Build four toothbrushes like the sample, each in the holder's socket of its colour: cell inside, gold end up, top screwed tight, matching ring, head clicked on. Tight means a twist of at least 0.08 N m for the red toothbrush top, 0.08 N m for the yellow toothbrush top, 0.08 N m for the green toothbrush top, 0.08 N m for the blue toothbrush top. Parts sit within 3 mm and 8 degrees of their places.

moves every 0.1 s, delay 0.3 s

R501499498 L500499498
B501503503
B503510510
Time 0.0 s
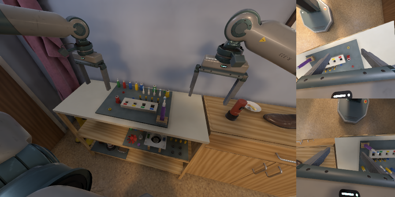C542 R563580339500600500408500540128e625541289 L433587371500600500409500540128e371504314 E524542

B507520520
B510531530
B513541539
B515549547
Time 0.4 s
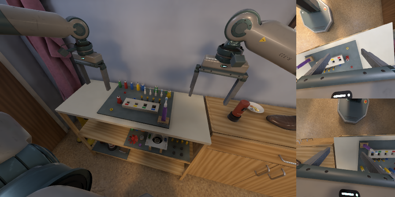C542 R562580339500600500408500540128e624541290 L432587372500600500409500540128e369504316 E524542

R496499500 B517556555
B518561560
L499498498 B518565563
B518567565
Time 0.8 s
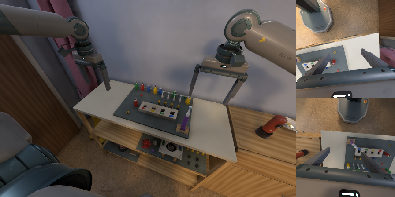C542 R562580339500600500408500540128e625541289 L432587371500600500409500540128e370504314 E524542

B519567566
B519566565
B518563562
B516558557
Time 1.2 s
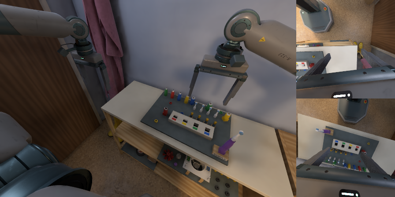C542 R562580338500600499408500540128e625541289 L432587371500600500409500540128e371504314 E524542

B515551550
B513543543
B511534534
B508524524
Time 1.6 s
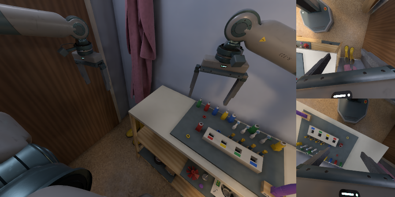C543 R563580338500600499408501540128e626541288 L433587371500600500409501540128e371504313 E524542

B505513513
hold
R503499497
hold
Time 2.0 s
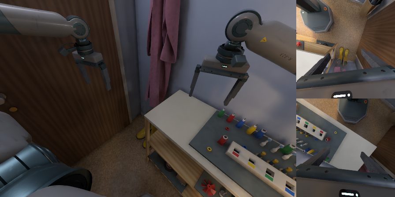C543 R563580338501600499408501540128e627541288 L433587371501600500409501540128e372504313 E524542

hold
hold
hold
hold
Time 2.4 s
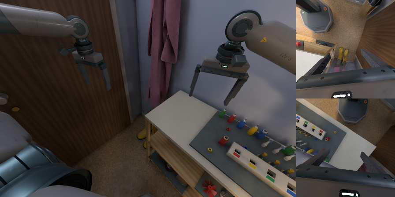C542 R563580339500600500409500540128e625541289 L433587371500600500409500540128e370504315 E524542

hold
L501498498 E499500
E486500
E461501
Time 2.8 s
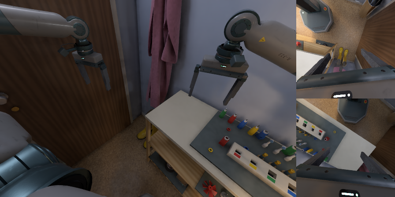C542 R563580339500600500408500540128e626541289 L433587371500600500409500540128e371504314 E524542

E428502
E395503
E368504
E352505
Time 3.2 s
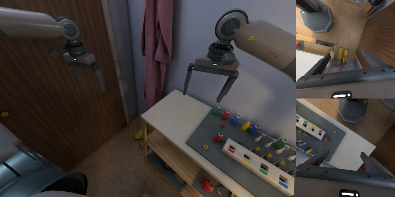C543 R548580346500600500404500529128e617541304 L415587362500600500404500529128e361504298 E517542

E348505
E357504
E377503
E407502
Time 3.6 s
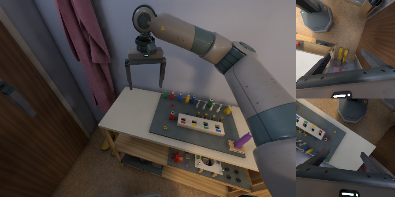C544 R476580353500600500404500472128e556540356 L356587294500600500404500472128e346504211 E484543

E443502
hold
hold
hold
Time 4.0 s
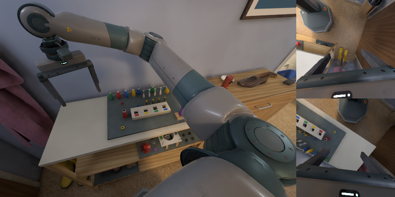C544 R425579331500600500426500433128e495540368 L341586225500600500426500433128e369504146 E458544

hold
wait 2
R505505503500501500500e505496502
R509511507500503500500e514492506
R518523515500506500500e529487512
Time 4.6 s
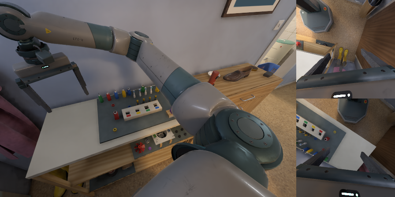C544 R421579328500600500429500430128e490540368 L342586220500600500428500430128e372504141 E456544

R525533521500508500460e538487515
R532542527500511501460e545498518
R534547529500513501460
R535549530500515501460
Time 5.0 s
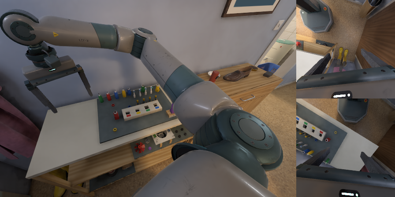C544 R425586332501600500425501434111e498536371 L342586220500600500428500430128e372504141 E456544

R535550530499516500469
R535551530499516500500
R535550530500515500500
R533547527500512500500
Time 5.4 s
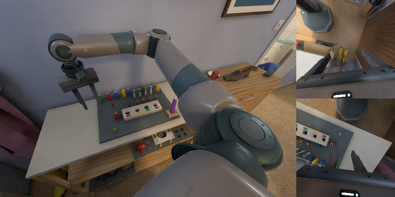C544 R436603342500600500415500448040e513542377 L342586220500600500428500430128e372504141 E456544

R529542524500510500500
R522534518500506500500
R514525512501504500500
R508515506
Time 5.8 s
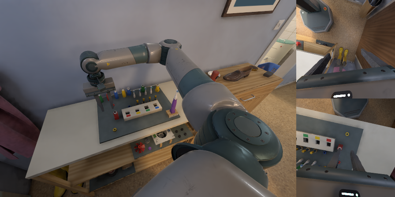C544 R447619352500600499408500462040e527552380 L342586219500600500428500430128e372504141 E456544

R503508502
hold
R501501500
hold
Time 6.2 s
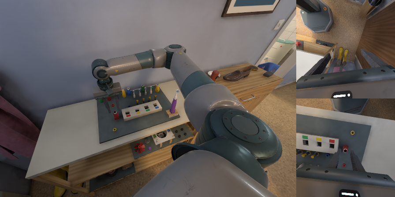C544 R450627355500600500406500465040e532556380 L342586219500600500428500430128e372504141 E456544

hold
hold
hold
R502498499
Re499497500
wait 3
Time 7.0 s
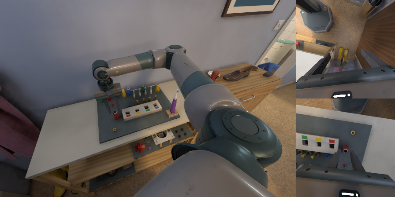C544 R451627355500600500406500465040e532556380 L342586219500600500428500430128e372504141 E456544

hold
R501504500
R501509500499500500500
R501519500
R501525500
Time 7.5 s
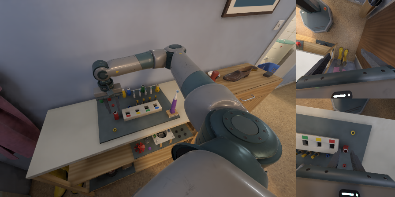C544 R451627355500600500406500465040e532556380 L342587219500600500428500430128e372504141 E456544

R501526500
R501522499
R501514500
R501508500
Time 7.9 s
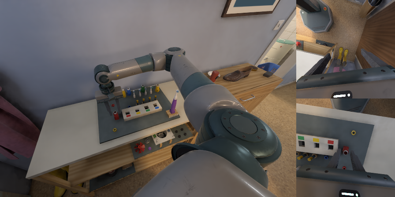C544 R450635355500600499406500465040e531560380 L342587219500600500428500430128e372504141 E456544

hold
hold
hold
R501499499500500500460
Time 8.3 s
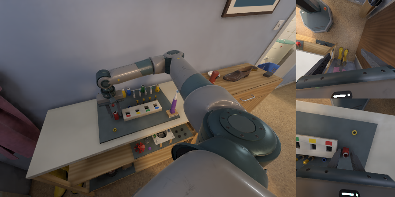C544 R450639355500600499406500465040e531563380 L342587219500600500428500430128e372504141 E456544

hold
hold
hold
R501495500
R502488500
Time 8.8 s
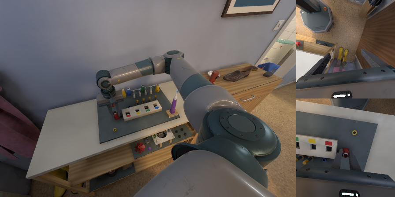C544 R450639355500600499406500465025e531563380 L342587219500600500428500430128e372504141 E456544

R507477502500499501500
R516466505500497501500
R529465509500496500500
R541473513500495500500e540484501
R543488513500496499500e542490500
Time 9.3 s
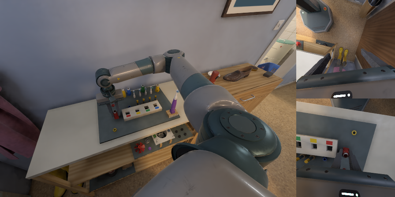C544 R451635355500600499407500464025e534560380 L342587219500600500428500430128e372504141 E456544

R535500511
R522507507
R510507503500499500500
R503506501
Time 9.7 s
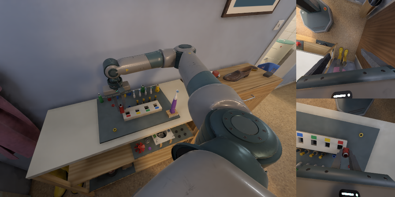C544 R464626360499600500409499460025e548555381 L342586219500600500428500430128e371504141 E456544

R501504499
hold
R501501500
R501501500
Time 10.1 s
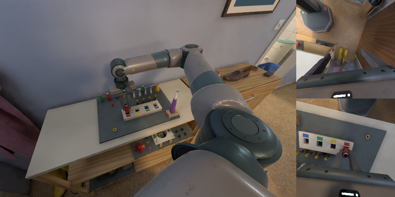C544 R467629361500600500409500459025e550556380 L341586220500600500428500430128e372504141 E456544

hold
hold
hold
R501501500
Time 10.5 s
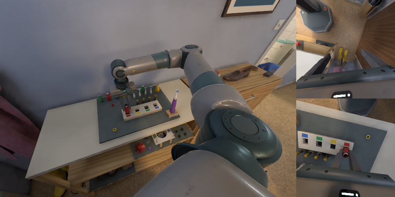C544 R467629361500600500409500459025e550556380 L341586219500600500428500430128e371504141 E456544

R501503500
R501505500
R501505499
R501505499
R501504499
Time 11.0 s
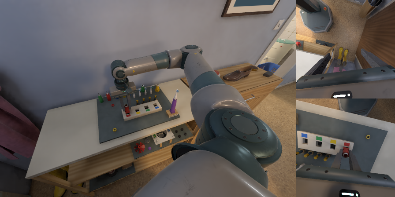C544 R467630361500600500409500459025e550557380 L341586219500600500428500430128e371504141 E456544

R501504500
R501503500
hold
hold
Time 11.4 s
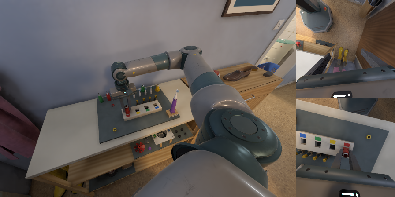C544 R467632361500600500409500459025e550558380 L341586219500600500428500430128e371504141 E456544

hold
R501503499
R501507499
R501509499
R501508500
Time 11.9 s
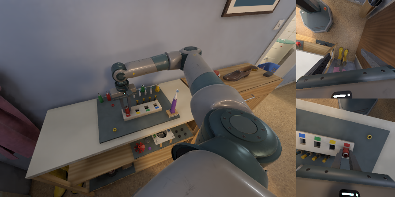C544 R467633361500600500409500459025e550558380 L341586219500600500428500430128e371504141 E456544

hold
R501502500500500500515
hold
hold
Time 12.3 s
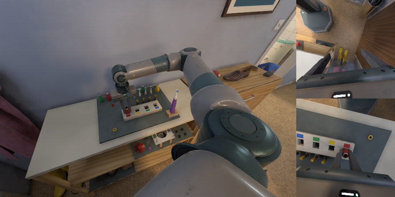C544 R467636361500600500409500459025e550560380 L341586219500600500428500430128e371504141 E456544

hold
R501498499
R501492499
R501485499
R501475500500501500500
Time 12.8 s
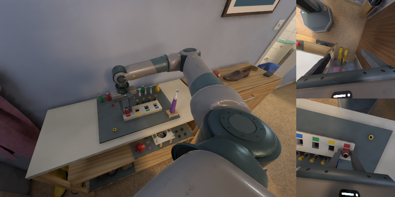C544 R467636361500600500409500459040e550560380 L341586220500600500428500430128e371504141 E456544

R501469503500503500500
R500471514500506500500
R499478527500511500495
R498485543500517500500e500491500
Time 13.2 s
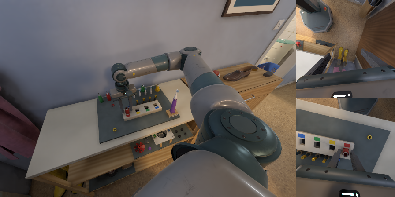C544 R467631361500600500409500459040e550557380 L341586219500600500428500430128e371504141 E456544

R497488554500522500500e500493500
R496489561500525500500e495492501
R496491563500527500500
R495492564501527500500
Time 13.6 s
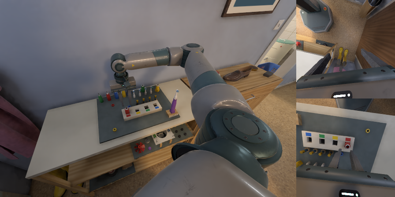C544 R466624371500600500404500473035e551554380 L341586220500600500428500430128e371503141 E456544

R495492563501526500500
R496494558501522500500
R498497551501518500500
R498500537502512500500
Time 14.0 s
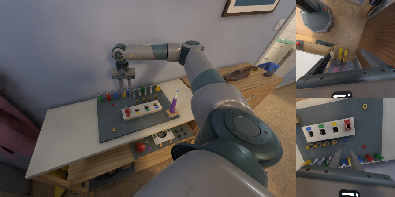C544 R464620393500600499400500504035e548552380 L342586219500600500428500430128e372503141 E456544

R499503525502507500500
R499504512
R500503505
hold
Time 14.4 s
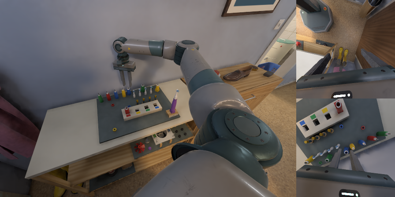C544 R463620409500600499403500524035e543552380 L342586219500600500428500430128e372503141 E456544

R501500500
hold
hold
R501506499
